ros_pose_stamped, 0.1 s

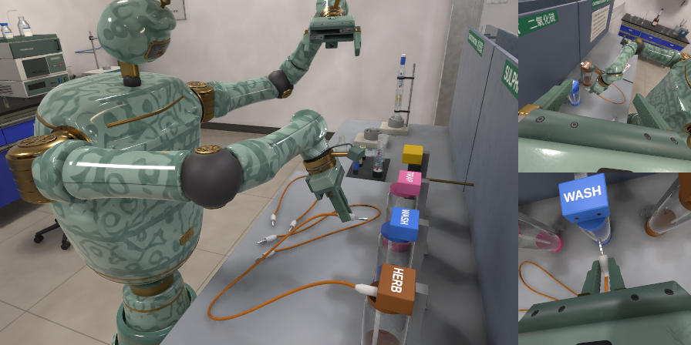R 532 88 213, 44 4 -90, 7 -100 -1, 15. L 441 295 538, 21 -87 -45, -97 -23 -1, 110. Base. Camera 649 -618 643, -38 83 -42, 92 40 -5
right_pose: {position: {x: 0.5316, y: 0.0881, z: 0.2132}, orientation: {x: -0.974, y: -0.034, z: -0.225, w: 0.013}}
right_gripper: {position: 0.0150}
left_pose: {position: {x: 0.4409, y: 0.2946, z: 0.5383}, orientation: {x: 0.666, y: -0.531, z: 0.412, w: 0.323}}
left_gripper: {position: 0.1100}
base: {forward: 0.0000, left: 0.0000, turn_left: 0.000}

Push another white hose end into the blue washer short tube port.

right_pose: {position: {x: 0.5506, y: 0.0866, z: 0.2087}, orientation: {x: -0.974, y: 0.000, z: -0.225, w: 0.005}}
right_gripper: {position: 0.0000}
left_pose: {position: {x: 0.4406, y: 0.2945, z: 0.5386}, orientation: {x: 0.666, y: -0.531, z: 0.412, w: 0.323}}
base: {forward: -0.0002, left: 0.0000, turn_left: 0.000}
